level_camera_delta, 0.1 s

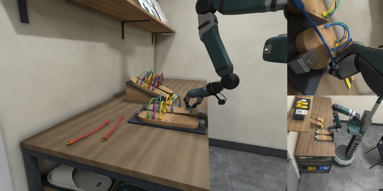R 255 278 877, -11 87 49, -94 -26 24, 5, tips 15 37 124, 24 57 125, 7 57 126. Base. Camera 307, 0 25 97, 100 -1 0

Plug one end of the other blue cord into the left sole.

R492458491490502497495t501511496i499494498m499493497 B500500500
